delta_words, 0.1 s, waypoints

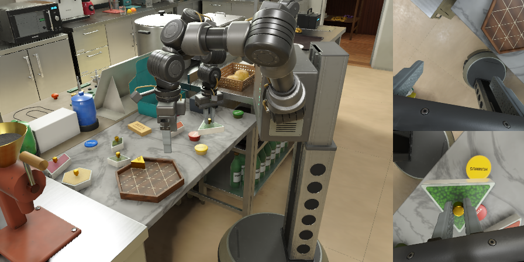R 41 661 1295, 0 100 0, -91 0 -42, 17. L -83 476 832, 0 100 0, 7 0 100, 110. Base. Camera 789, -1 48 88, 100 2 0

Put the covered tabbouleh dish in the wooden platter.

R right 1 down 1 away 1 tipaway 0 close 16 L left 1 tipaway 0 B487499643
